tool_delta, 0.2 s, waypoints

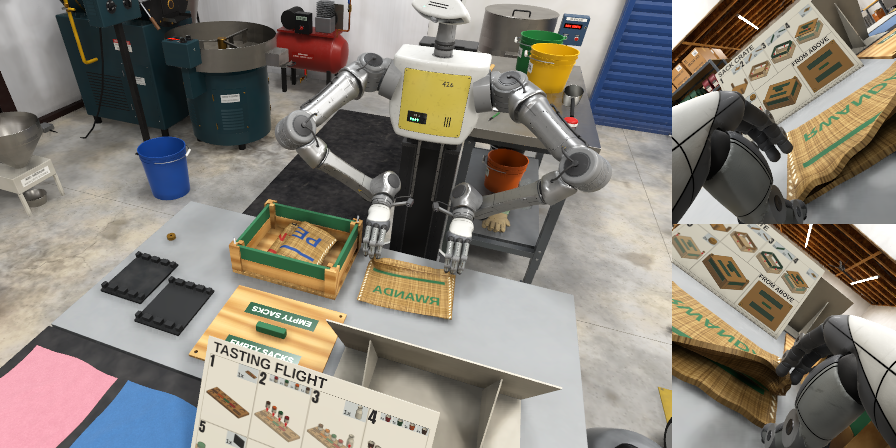R 145 879 1034, -13 87 -48, -23 -50 -84, 51, tips 13 18 134, 25 85 135, 6 85 135, -12 84 132. L 357 878 977, -13 87 -48, 22 50 84, 50, tips 13 -18 134, 25 -84 135, 7 -84 135, -12 -84 132. Base. Camera 918, 1 60 80, 100 -2 0

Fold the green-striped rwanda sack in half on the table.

R500500500500500500498t500500500i500501501m501496500r500500500 L500500500500500500499t500500500i500499500m500500501r500500500 B500500500
